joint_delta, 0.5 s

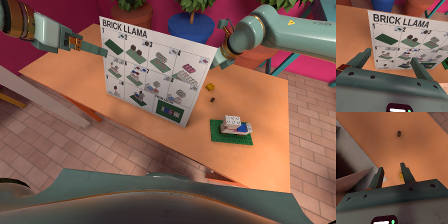R joints 110 39 -99 100 -116 68 4, 618 -122 114, 34 30 -89, 65 -76 -1, 46. L joints 59 66 -15 131 -131 99 -10, 519 273 251, 61 -35 -71, -50 -86 0, 110. Torso joints 181. Base. Camera 205 6 453, 47 4 -88, 9 -100 0

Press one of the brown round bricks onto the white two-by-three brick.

R429306505202425477647500 L499500501500501499500500 B500500500
